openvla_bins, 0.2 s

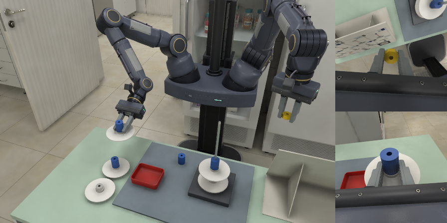R -186 68 1057, -36 80 -49, -92 -21 33, 29. L 354 12 800, 2 83 56, -72 -38 58, 25. Base. Camera 824, -2 -83 -56

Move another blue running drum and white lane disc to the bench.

99 138 150 128 138 135 0 128 128 128 128 128 128 0 128 128 128
